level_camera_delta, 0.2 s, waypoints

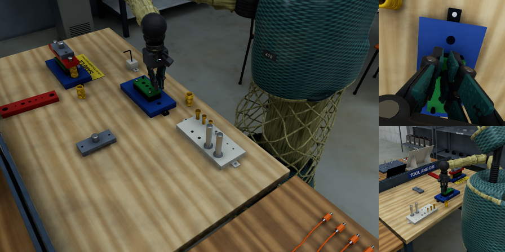R -116 711 1036, -1 100 0, -88 -1 -48, 8. Base. Camera 1632, 1 67 74, 100 -1 0

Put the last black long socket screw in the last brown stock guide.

R501505500500500500492 B500500500
